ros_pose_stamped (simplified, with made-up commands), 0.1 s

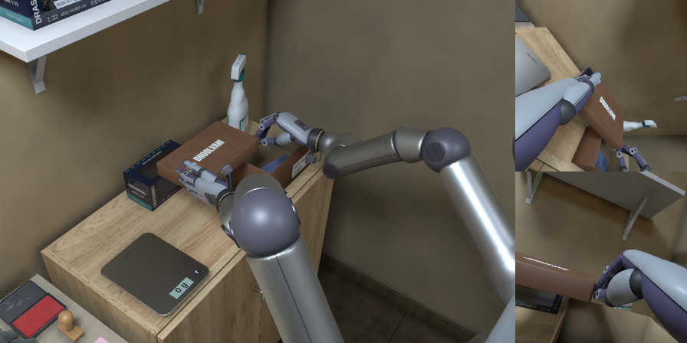R 777 -13 167, 54 55 -64, 69 15 71, 0, tips 16 47 137, 23 59 138, 5 57 138, -12 56 134. L 644 153 237, 73 -68 -8, -59 -68 43, 33, tips 61 -114 82, 33 -158 106, 6 -170 112, -22 -160 107. Camera -213 522 1007, 67 -36 -65, -45 -89 3
right_pose: {position: {x: 0.7766, y: -0.0128, z: 0.1667}, orientation: {x: 0.503, y: 0.753, z: 0.418, w: 0.077}}
right_gripper: {position: 0.0000}
right_thumb: {thumb_x: 0.0162, thumb_y: 0.0473, thumb_z: 0.1367}
right_index: {index_x: 0.0231, index_y: 0.0590, index_z: 0.1376}
right_middle: {middle_x: 0.0055, middle_y: 0.0567, middle_z: 0.1379}
right_ring: {ring_x: -0.0122, ring_y: 0.0564, ring_z: 0.1337}
left_pose: {position: {x: 0.6439, y: 0.1532, z: 0.2369}, orientation: {x: 0.726, y: -0.110, z: 0.562, w: 0.382}}
left_gripper: {position: 0.0331}
left_thumb: {thumb_x: 0.0611, thumb_y: -0.1145, thumb_z: 0.0816}
left_index: {index_x: 0.0334, index_y: -0.1584, index_z: 0.1057}
left_middle: {middle_x: 0.0055, middle_y: -0.1696, middle_z: 0.1116}
left_ring: {ring_x: -0.0222, ring_y: -0.1602, ring_z: 0.1066}

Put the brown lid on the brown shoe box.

right_pose: {position: {x: 0.7830, y: -0.0546, z: 0.1666}, orientation: {x: 0.500, y: 0.757, z: 0.413, w: 0.076}}
right_thumb: {thumb_x: 0.0165, thumb_y: 0.0511, thumb_z: 0.1355}
right_index: {index_x: 0.0231, index_y: 0.0568, index_z: 0.1369}
right_middle: {middle_x: 0.0055, middle_y: 0.0555, middle_z: 0.1374}
right_ring: {ring_x: -0.0128, ring_y: 0.0571, ring_z: 0.1338}
left_pose: {position: {x: 0.6527, y: 0.1057, z: 0.2381}, orientation: {x: 0.720, y: -0.115, z: 0.561, w: 0.392}}
left_gripper: {position: 0.0313}
left_thumb: {thumb_x: 0.0604, thumb_y: -0.1143, thumb_z: 0.0816}
left_index: {index_x: 0.0337, index_y: -0.1584, index_z: 0.1057}
left_middle: {middle_x: 0.0055, middle_y: -0.1676, middle_z: 0.1146}
left_ring: {ring_x: -0.0213, ring_y: -0.1534, ring_z: 0.1133}
